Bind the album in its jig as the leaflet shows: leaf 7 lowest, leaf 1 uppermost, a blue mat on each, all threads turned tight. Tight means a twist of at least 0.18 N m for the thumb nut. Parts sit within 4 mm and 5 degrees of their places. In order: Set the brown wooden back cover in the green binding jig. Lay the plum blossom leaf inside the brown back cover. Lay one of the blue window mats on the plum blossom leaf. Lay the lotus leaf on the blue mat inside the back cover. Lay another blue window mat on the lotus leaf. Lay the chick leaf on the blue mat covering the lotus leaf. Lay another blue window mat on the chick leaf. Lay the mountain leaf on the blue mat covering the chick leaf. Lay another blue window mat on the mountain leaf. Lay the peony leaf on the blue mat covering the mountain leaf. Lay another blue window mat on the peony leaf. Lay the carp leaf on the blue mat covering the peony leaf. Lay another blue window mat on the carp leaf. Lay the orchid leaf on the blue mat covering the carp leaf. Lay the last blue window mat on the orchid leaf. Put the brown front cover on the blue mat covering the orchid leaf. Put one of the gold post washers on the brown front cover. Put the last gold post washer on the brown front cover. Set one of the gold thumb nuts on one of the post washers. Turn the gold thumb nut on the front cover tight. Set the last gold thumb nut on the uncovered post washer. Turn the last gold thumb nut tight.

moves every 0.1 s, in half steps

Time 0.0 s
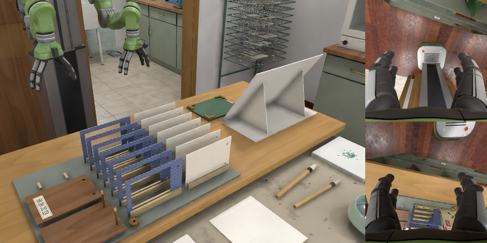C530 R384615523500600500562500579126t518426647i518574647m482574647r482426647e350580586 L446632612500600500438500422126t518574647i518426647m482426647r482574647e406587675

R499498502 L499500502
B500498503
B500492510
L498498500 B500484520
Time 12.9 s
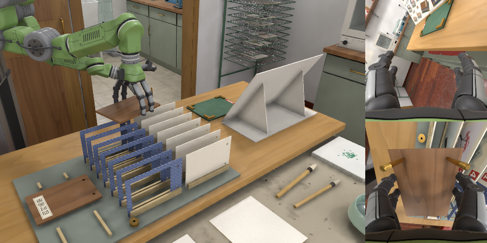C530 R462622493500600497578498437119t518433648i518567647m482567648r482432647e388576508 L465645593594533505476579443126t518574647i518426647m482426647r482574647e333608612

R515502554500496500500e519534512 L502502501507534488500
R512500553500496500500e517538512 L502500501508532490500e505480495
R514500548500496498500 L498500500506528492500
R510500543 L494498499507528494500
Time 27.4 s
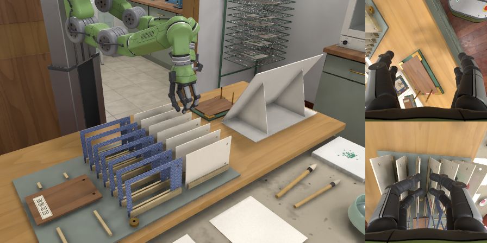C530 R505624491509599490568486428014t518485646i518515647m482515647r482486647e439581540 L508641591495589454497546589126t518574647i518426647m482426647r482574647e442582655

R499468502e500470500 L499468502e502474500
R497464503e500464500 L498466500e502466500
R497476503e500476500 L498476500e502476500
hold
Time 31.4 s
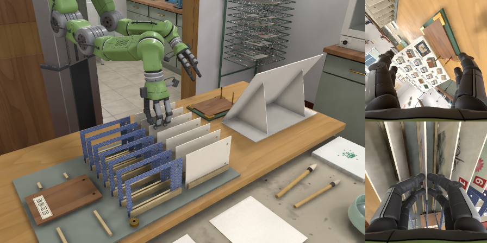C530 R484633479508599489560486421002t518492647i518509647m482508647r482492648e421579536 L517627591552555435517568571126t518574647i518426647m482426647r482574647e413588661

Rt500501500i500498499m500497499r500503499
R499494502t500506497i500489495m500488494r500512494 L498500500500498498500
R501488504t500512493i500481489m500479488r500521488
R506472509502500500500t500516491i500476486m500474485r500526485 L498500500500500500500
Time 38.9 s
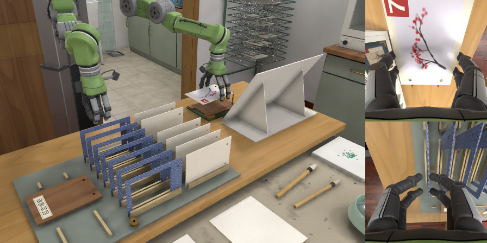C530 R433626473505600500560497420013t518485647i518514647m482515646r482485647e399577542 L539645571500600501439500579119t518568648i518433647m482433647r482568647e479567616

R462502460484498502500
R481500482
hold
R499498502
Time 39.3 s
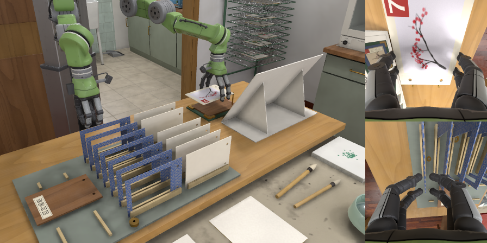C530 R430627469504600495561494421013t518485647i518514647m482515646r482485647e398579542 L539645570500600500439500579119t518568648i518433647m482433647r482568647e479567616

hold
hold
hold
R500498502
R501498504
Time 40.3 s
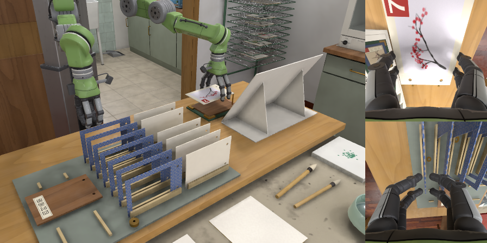C530 R430628469504600495561494421013t518485647i518514647m482515646r482485647e398579542 L540645571500600500439500579119t518568648i518433647m482433647r482568647e479567616

R499524504498498500500e500498500 L527500527e522508507
R497528507t500503500i500497500m500498500r500503500 L534500531499500502500
R497522507t500505500i500495500m500495500r500505500 L529502526
R499514502t500505500i500495500r500505500 L517508519
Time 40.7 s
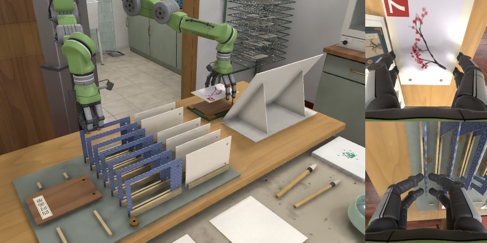C530 R430633469504600494561493421007t518489647i518511647m482512647r482488647e398580543 L546646576498600500439499579119t518568648i518433647m482433647r482568647e483568618

R499506502t500505500i500494500m500495500r500505500 L504518509
Rt500505500i500494500m500495500r500505500 L501524504
Rt500505500i500495500m500495500r500505500 L497538503
Rt500500499i500499499m500495500r500502500 L499544502498500500500
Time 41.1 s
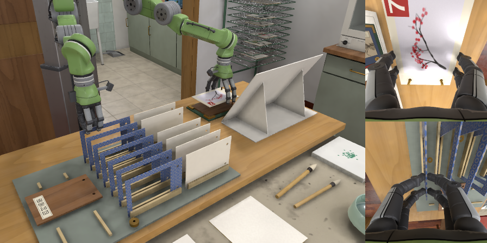C530 R430633469504600494561493421000t518493648i518508648m482508647r482492647e398580544 L547652577498600500439499579119t518568648i518433647m482433647r482568647e485569618

R499498502t500507497i500489495m500492496r500509496 L499546502
R499496502t500513493i500480490m500483491r500518491 L499540502
R499488502t500519490i500474485m500477486r500525485 L499528502
R499482502r500524486 L497516503t500486503i500521504m500521504r500478504
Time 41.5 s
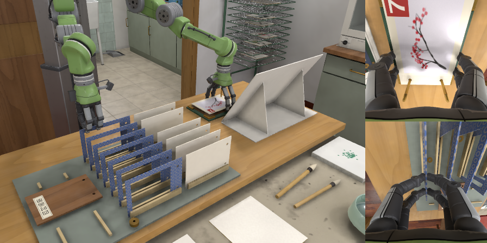C530 R430632469504600494561493421000t518494646i518507647m482507646r482493646e398580544 L547660577498600499439499579119t518568647i518433647m482433647r482568647e487570617

R499476504t500517491r500523487 L497506503t500495501i500507502m500507502r500493502
R500474508502500500500 Lt500501500i500499500m500499500r500500501
R507474519507498503500i500475486 Lt500501500i500499500m500499500r500501500
R516478533513494503500 Lt500501500i500499500m500499500r500501500
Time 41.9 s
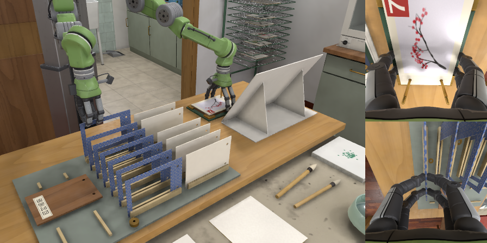C530 R431627472503600497562496422000t518494646i518507647m482506646r482493646e398577543 L547661577498600499439499579124t518570647i518430647m482430647r482570647e487570616

R529486551519494504500 L497492503t500502501i500499501m500499501r500501501
R540492565526494504500 L495484503500500498500t500502501i500498501m500498501r500501501
R549496567523496503500e522518489 L487472507494504491500t500502500
R554498563520500499500e521522493 L478466513490510486500i500499500m500499500r500501500e434554542
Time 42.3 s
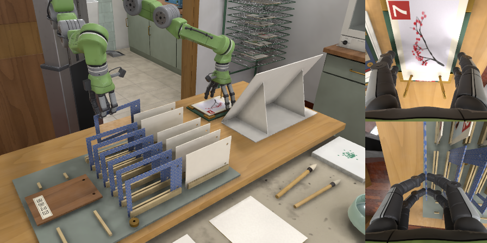C530 R440626484500599513565510424000t518494646i518507647m482506646r482493646e401575543 L546657577502600497441504580126t518573648i518428648m482428648r482572648e484573619

R554500561518502498500e520506497 L471462517487514480500t500501499i500499499m500499499r500502499e420570552
R556500565518504498500e516496500 L464460521481516474500e406580561
R561500566516504498500 L457458525478520468500i500498499m500498499
R567500573516504496500 L449456529475524463500
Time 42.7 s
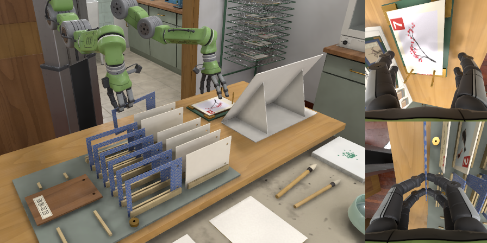C530 R452626498502597525563518424000t518494646i518507647m482506646r482493646e404576543 L539648580521596482455526585126t518574647i518427647m482427647r482574647e464588632

R576500585519506495500e518496508 L444450532471528456500
R578504596521508495500e521502509 L438446535468530452500
R581504600521508495500e521504509 L439442537468530450500e422528553
R580504602523508494500e523500511 L440442535466530451500e369520580
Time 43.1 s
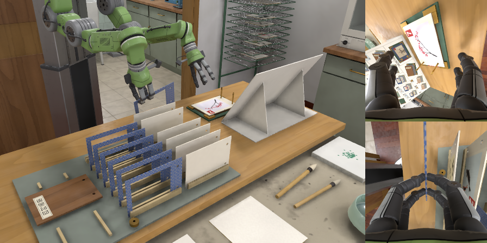C530 R469627518505592538560528425000t518494646i518507647m482506646r482493646e408575546 L528636586543579456486554583126t518574647i518426647m482426647r482574647e437599649

R578508603523508494500 L440448535465530449500
R578508603523508494500 L448456531471524456500
R576508605521508495500 L464464521480516468500
R574510606523508494500 L480478513487510480500
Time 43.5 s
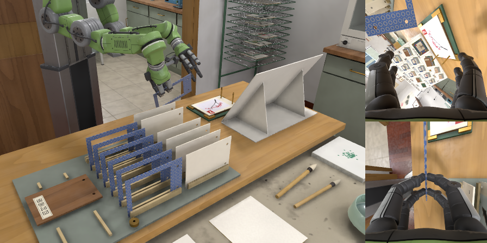C530 R485629540510585552557538427000t518494646i518507647m482506646r482493646e413575548 L518627591553556436515568572126t518574647i518426647m482426647r482574647e415601660

R571510607523510493500 L491490506
R567508608520510491500 L497498503497502497500
R560506605520512489500
R548506591518510490500
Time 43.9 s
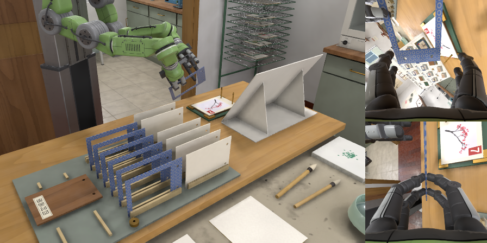C530 R499631562517576563553546429000t518494646i518507647m482506646r482493646e417578552 L518627591554553435518569570126t518574647i518426647m482426647r482574647e413601661

R534504564513508493500
R519500537507504494500
R508500515
R500500502501502498500e498516500 Le502498500
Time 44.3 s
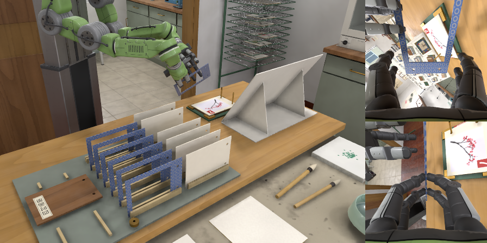C530 R503631569521572566553548430000t518494646i518507647m482506646r482493646e417580554 L518627591554553435518569570126t518574647i518426647m482426647r482574647e413601661

hold
hold
hold
hold
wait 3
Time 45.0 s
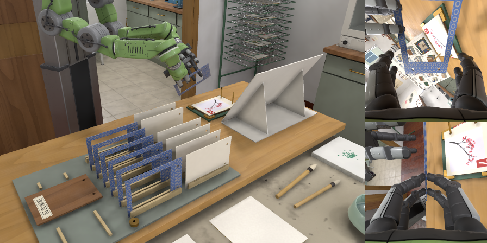C530 R503631569521572566553548430000t518494646i518507647m482506646r482493646e417582554 L518627591554553435518569570126t518574647i518426647m482426647r482574647e413600661

L505510488498502500500
L513520476496502501500
L516524472496502501500
L513520476
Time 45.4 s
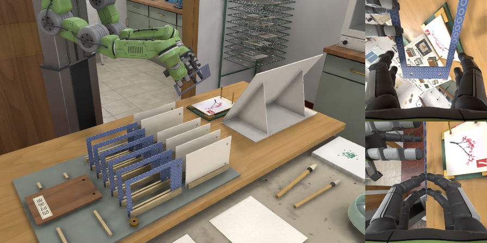C530 R503631569521572566553548430000t518494646i518507647m482506646r482493646e417582554 L520630587553552433518570569126t518574647i518426647m482426647r482574647e416602660

L507514486498502500500
L503506493t500497500i500503500m500503500r500497500
L500500498t500495500i500505500m500505500r500495500
Lt500495500m500505500
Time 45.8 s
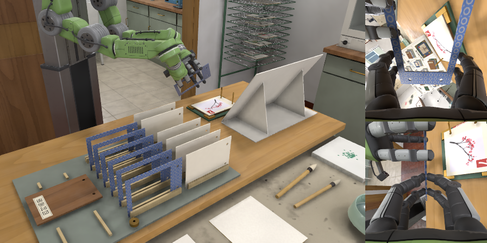C530 R503631569521572566553548430000t518494646i518507647m482506646r482493646e417582554 L522632585552552432519571568125t518571647i518429647m482429647r482571647e418603659

Lt500496500i500504500m500504500r500496500
Lt500498501i500505502m500505502r500495502
Lt500491503i500516504m500516504r500484504
Lt500483504i500527505m500527505r500473505
Lt500481503i500530504m500530504r500470504
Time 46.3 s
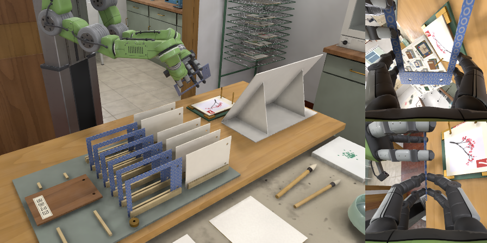C530 R503631569521572566553548430000t518494646i518507647m482507646r482493646e417582554 L522632585552552432519571568119t518568647i518432647m482433647r482567647e418603659

Rt500513494i500481490m500483491r500518491 Lt500481503i500529504m500529504
R498498499t500504498i500493497m500494497r500506497
Rt500499500i500501500m500501500r500499500
R498496499t500499500i500501500m500501500r500499500
R498496499t500499500i500502500m500501500r500499500
R495492495t500498500i500502500m500502500r500498500
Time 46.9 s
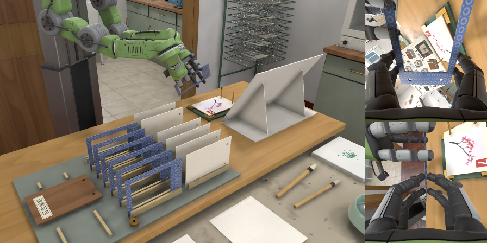C530 R503631569521572566553548430003t518491647i518509647m482509647r482491647e417582554 L522632585552552432518571568119t518568647i518432647m482433647r482567647e418603659

R494488485t500495499i500506499m500505499r500495499 L498500500
R493482463494500501500t500494500m500506500r500494500 L501500496503496505500
R495478437488498501500t500496500m500504500r500496500 L508502490509492512500
R499480410482496502500 L517508484518486523500
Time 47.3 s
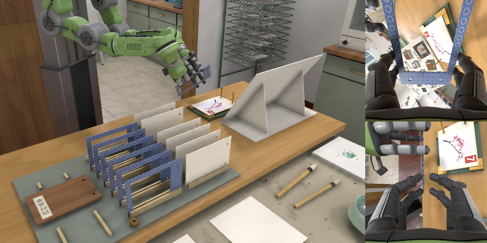C530 R502627559521576562553544428013t518485647i518515646m482514646r482486646e418580552 L523633584551558436511569572119t518568647i518432647m482433647r482567647e421602658

R502486388476496502500r500499500 L524514478524480533500
R504488378472498503500 L531514474528474539500
R505488373470498503500 L532514472531472542500
R503488374468496504500 L532514472533472544500
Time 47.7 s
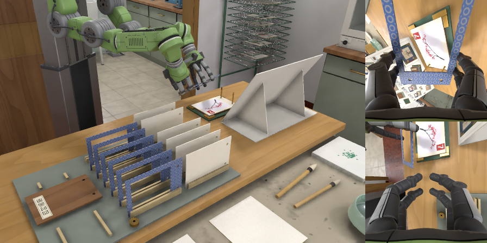C530 R503625533518587547554531422014t518485647i518515646m482514646r482485646e424575544 L529638579541582459480552583119t518568647i518432647m482433647r482567647e437598649

R503490374467496502500 L532514472533472544500
R503494374467498502500 L532516472531472546500
R503498376467498502500 L533516474531472544500
R504500378470498503500 L531516476530474540500
